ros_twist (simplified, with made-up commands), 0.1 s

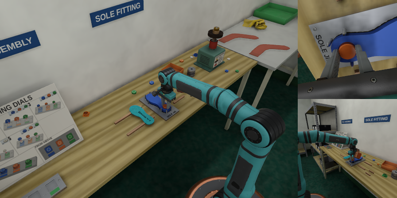R 594 -218 49, 0 0 -100, 96 -27 0, 32. Camera 176 638 976, 39 -62 -68, -85 -53 -1

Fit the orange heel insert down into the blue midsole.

twist: {linear: {x: 0.000, y: 0.000, z: 0.000}, angular: {x: 0.00, y: 0.00, z: 0.00}}
gripper: {position: 0.047}
